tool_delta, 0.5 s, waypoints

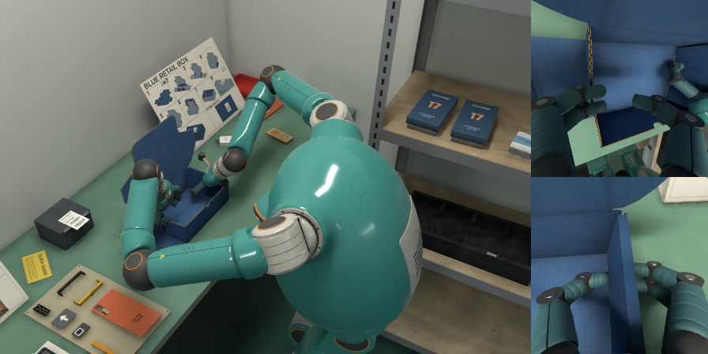R -225 1181 1406, -55 74 39, 54 -5 84, 21, tips 0 -21 128, 12 17 129, -12 17 129. L -291 1128 1223, 11 93 36, 51 -36 78, 32, tips 0 25 130, 12 -24 131, -12 -24 130. Base. Camera 1201, 0 63 78, 100 1 0

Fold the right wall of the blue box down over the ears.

R491503510500502500492t500504500i500495500m500496500 L501499504500500500502t500501500i500498500m500499502 B500500500
